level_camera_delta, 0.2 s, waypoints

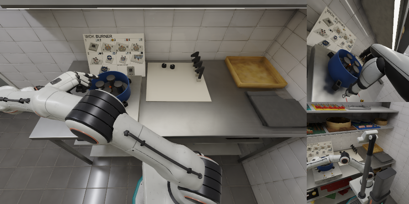R -340 524 477, 43 85 31, 48 -51 72, 100, tips 21 -16 175, 22 149 176, 9 61 105, -14 57 95, -30 55 85. Base. Camera 711, 0 80 61, 100 0 0

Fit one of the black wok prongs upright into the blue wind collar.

R500498500500500500497t500505501i500495501m500500500r500500499l501500499 B500500500
